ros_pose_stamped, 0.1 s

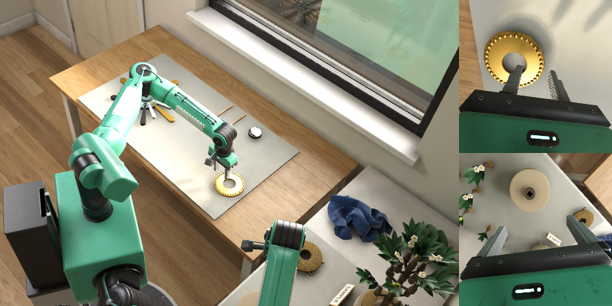R 478 -281 1110, 1 0 -100, 22 98 1, 110. L 520 310 835, 0 0 -100, -46 89 0, 47. Base. Camera 101 -810 2317, 24 61 -75, 95 -30 6
right_pose: {position: {x: 0.4779, y: -0.2814, z: 1.1103}, orientation: {x: 0.112, y: 0.994, z: 0.003, w: 0.004}}
right_gripper: {position: 0.1100}
left_pose: {position: {x: 0.5197, y: 0.3102, z: 0.8351}, orientation: {x: -0.237, y: 0.971, z: 0.000, w: 0.002}}
left_gripper: {position: 0.0475}
base: {forward: 0.0000, left: 0.0000, turn_left: 0.000}

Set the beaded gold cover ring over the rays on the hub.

right_pose: {position: {x: 0.4775, y: -0.2811, z: 1.1105}, orientation: {x: 0.112, y: 0.994, z: 0.003, w: 0.004}}
left_pose: {position: {x: 0.5205, y: 0.3103, z: 0.8312}, orientation: {x: -0.237, y: 0.971, z: -0.002, w: 0.004}}
base: {forward: 0.0001, left: 0.0002, turn_left: 0.000}
